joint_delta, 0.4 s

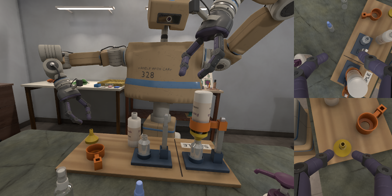R joints 76 66 -68 112 -70 19 144, 369 -256 104, 5 58 -81, 100 -9 0, 31, tips 0 -24 146, 0 23 146. L joints 136 31 -103 99 -65 27 -154, 456 139 311, 30 -36 -88, -79 -61 -2, 53, tips 0 35 146, 0 -34 146. Torso joints 400. Base. Camera 831 123 325, -94 -24 -23, -26 97 3

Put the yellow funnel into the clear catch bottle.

R482488494500516480501501t500500500i500500500 L500500500500500500500501t500501500i500500500
